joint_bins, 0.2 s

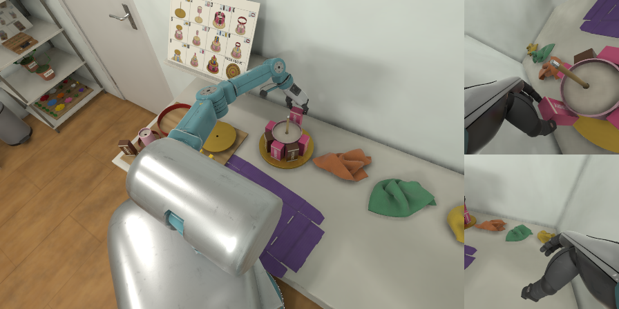R joints 62 92 -55 121 101 -47 24, 420 -318 295, -7 42 -91, 99 17 0, 81, tips 15 -2 124, 21 95 126, 4 95 125. L joints 68 53 -56 50 104 -65 -82, 585 459 153, 19 12 -98, -48 88 1, 26, tips 17 -18 124, 15 -75 125, 6 -45 63. Torso joints 334. Base. Camera 97 -157 990, 15 54 -83, 90 -43 -12

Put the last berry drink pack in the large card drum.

128 128 128 128 128 128 128 218 128 128 128 128 128 128 128 128 128 119 121 131 117 130 135 117 29 128 128 128 128 128 128 128 128 128 128 128 128 128
